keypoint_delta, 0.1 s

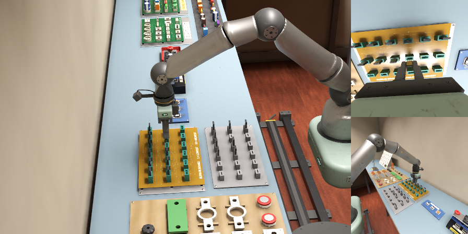R -75 1093 1639, 0 100 0, -5 0 100, 19. Base. Camera 1984, -2 53 85, 100 4 0

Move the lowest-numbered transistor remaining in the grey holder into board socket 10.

R500502500499500519501500481 B500500500
